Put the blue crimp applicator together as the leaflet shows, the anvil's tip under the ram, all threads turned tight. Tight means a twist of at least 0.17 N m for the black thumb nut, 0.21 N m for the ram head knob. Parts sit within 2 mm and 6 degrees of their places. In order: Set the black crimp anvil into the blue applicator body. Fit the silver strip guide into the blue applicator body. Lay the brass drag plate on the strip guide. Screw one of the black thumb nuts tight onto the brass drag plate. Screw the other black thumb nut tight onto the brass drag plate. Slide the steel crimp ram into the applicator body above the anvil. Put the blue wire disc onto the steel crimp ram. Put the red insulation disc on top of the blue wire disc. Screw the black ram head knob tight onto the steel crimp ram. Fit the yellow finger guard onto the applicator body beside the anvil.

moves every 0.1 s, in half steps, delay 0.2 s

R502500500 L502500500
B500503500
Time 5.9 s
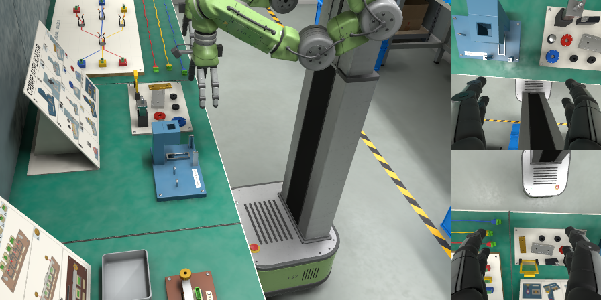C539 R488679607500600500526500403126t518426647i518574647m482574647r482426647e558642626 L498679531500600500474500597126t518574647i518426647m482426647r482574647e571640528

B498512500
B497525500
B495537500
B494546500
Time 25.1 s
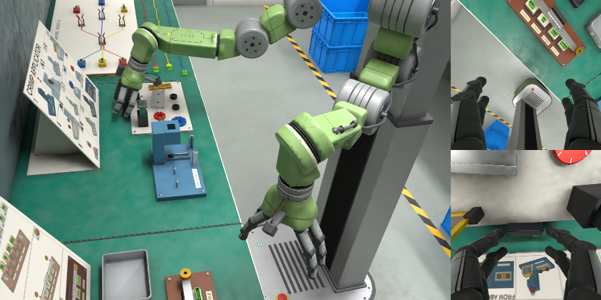C539 R432719564463593495515501401067t519458647i518542647m482542647r482458647e532654568 L540677389500600500418500557126t518574647i518426647m482426647r482574647e582635450

hold
Rt500503500i500497500m500497500r500503500
Rt500508500i500492500m500492500r500508500
Rt500501500i500498500m500498500r500502500
Rt500509498i500487498m500487498r500513498
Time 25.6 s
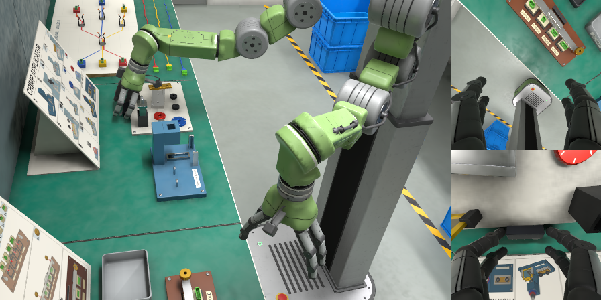C539 R432720564463593495515501401065t519460647i518541647m482541647r482459647e532655568 L540677389500600500418500557126t518574647i518426647m482426647r482574647e582635450

Rt500519495i500474493m500474493r500526493
Rt500530491i500460486m500460486r500540486
Rt500529491i500460485m500467487r500533487
Rt500530491i500460485m500481493r500519493
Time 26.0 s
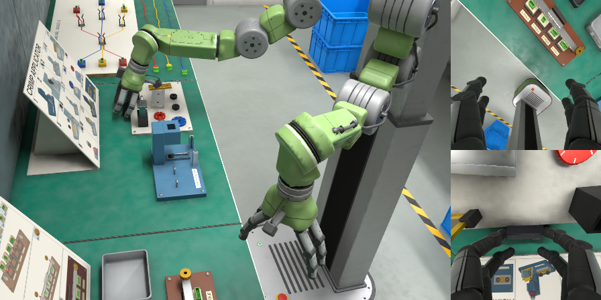C539 R432720564463593495515501401053t519465646i518534646m482521643r482478643e532655568 L540677389500600500418500557126t518574647i518426647m482426647r482574647e582635450

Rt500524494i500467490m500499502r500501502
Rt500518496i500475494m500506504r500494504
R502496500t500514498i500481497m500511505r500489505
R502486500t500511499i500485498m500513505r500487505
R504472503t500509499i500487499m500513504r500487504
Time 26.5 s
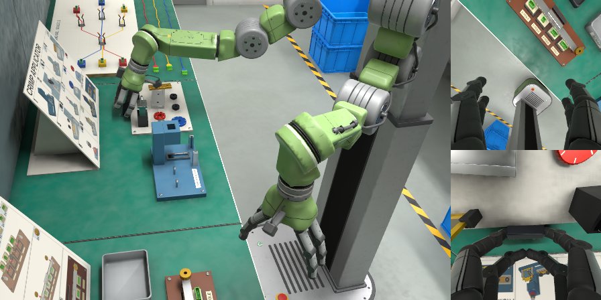C539 R432720564463593495515501401052t519466646i518534646m482507640r482493640e532655568 L540677389500600500418500557126t518574647i518426647m482426647r482574647e582635450

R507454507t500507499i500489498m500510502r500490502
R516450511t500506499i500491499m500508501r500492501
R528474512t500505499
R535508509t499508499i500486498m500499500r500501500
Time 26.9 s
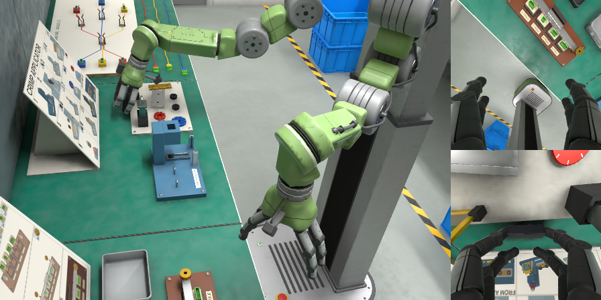C539 R432715565463593495515501401053t519466647i518536647m482521645r482478645e533654568 L540677389501600500418500557126t518574647i518426647m482426647r482574647e582635450

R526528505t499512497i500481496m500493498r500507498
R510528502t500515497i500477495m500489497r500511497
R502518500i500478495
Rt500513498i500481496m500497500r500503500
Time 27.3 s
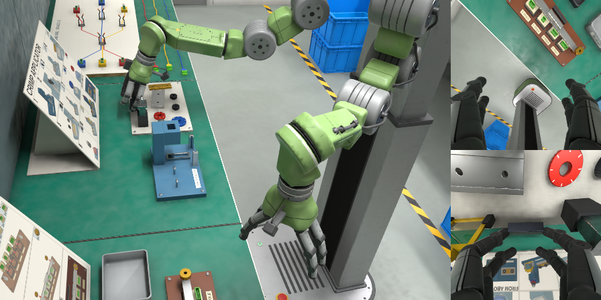C539 R438715566463593495515501401053t518466647i518535647m482523645r482477645e538656568 L540677389500600500418500557126t518574647i518426647m482426647r482574647e582635450

Rt500511498i500484497m500503501r500497501
Rt500509498i500487498m500507502r500493502
Rt500507499i500491499m500509502r500491502
R502506502t500506499m500508502r500492502
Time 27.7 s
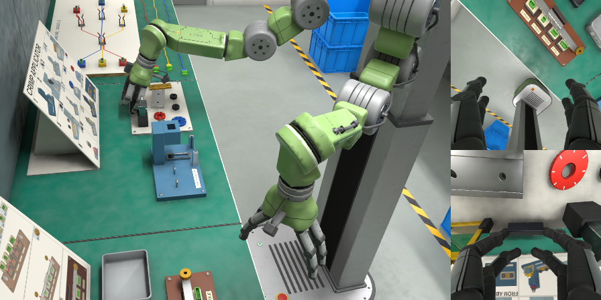C539 R438716566463593495515501401053t518466647i518535647m482517643r482483644e538656568 L540677389500600500418500557126t518574647i518426647m482426647r482574647e582635450

R502510502t500508499i500489498m500503501r500497501
R504512503t500511498i500483497m500496499r500504499
R502510502t500514497i500480495m500491497r500509497
Ri500479495
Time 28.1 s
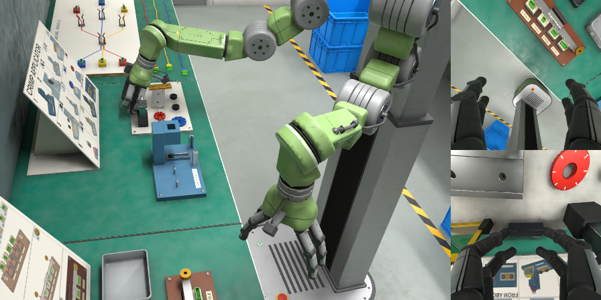C539 R438717566463593495515501401053t518466647i518535647m482525645r482475646e538657568 L540677389500600500418500557126t518574647i518426647m482426647r482574647e582635450

Rt500513498i500481496m500496499r500504499
Rt500511498i500483497m500501501r500499501
Rt500510499i500485498m500504502r500496502
R502498502t500509499i500487498m500505502r500495502
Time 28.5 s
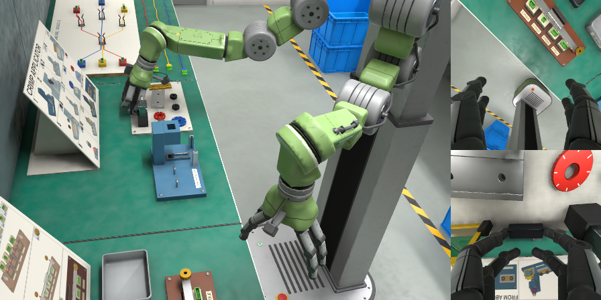C539 R438718566463593495515501401053t518466647i518535647m482517643r482483643e538657568 L540677389500600500418500557126t518574647i518426647m482426647r482574647e582635450

Rr500496501
R500500502
hold
hold
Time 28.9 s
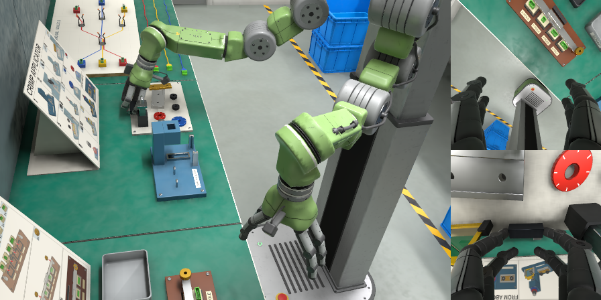C539 R438718566463593495515501401053t518466647i518535647m482522645r482478645e538657568 L540677389500600500418500557126t518574647i518426647m482426647r482574647e582635450

R502500500
R502498500
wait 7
Rt500508498i499487498
Rt500504499i500494499
Rt500499500i500501500
Rm500501500r500499500
Rt500499500i500502500m500502500r500498500
Rt500498500i500502500m500503500r500497500
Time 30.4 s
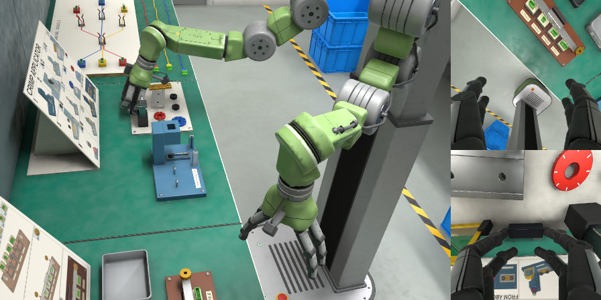C539 R438718566463593495515501401056t518464647i518537647m482522645r482477645e538657568 L540677389500600500418500557126t518574647i518426647m482426647r482574647e582635450

Rt500497500i500503500m500504500r500496500
Rt500492500i500508500m500515501r500485501
Rt500495500i500505500m500515501r500485501
Rt500498500i500502500m500513501
Ri500498499
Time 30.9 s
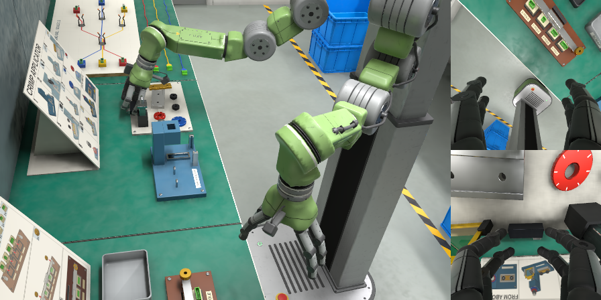C539 R438718566463593495515501401067t518459647i518542647m482531646r482468646e538657568 L540677389500600500418500557126t518574647i518426647m482426647r482574647e582635450

R502492500
R502480500i500499500
R502458500t500501499r500499500
R504438501
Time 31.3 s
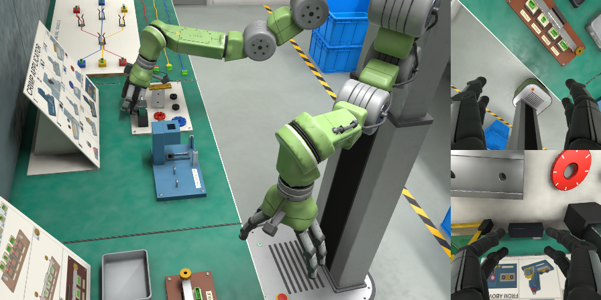C539 R438717566463593495515501401066t518459647i518541646m482540647r482460646e538657568 L540677389500600500418500557126t518574647i518426647m482426647r482574647e582635450

R502422500
R502416502
R502418500
R502430500
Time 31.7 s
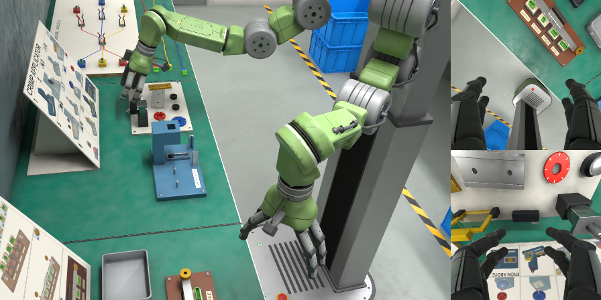C539 R438704566462593495515501401066t518460646i518541647m482540646r482460646e538655568 L540677389500600500418500557126t518574647i518426647m482426647r482574647e582635450

R500454500
R500478502
hold
hold
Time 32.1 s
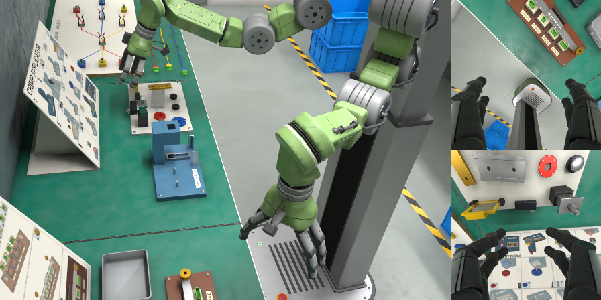C539 R438691566463593495515501401066t518460646i518541647m482540646r482460646e537651568 L540677389500600500418500557126t518574647i518426647m482426647r482574647e582635450

R503506505500488500500t500503500i500497500m500497500r500503500
R503514507500476498500t500509500i500491500m500491500r500509500
R504520511501460494500t500512500i500488500m500488500r500512500
R504524513502446492500t500512500i500488500m500488500r500512500
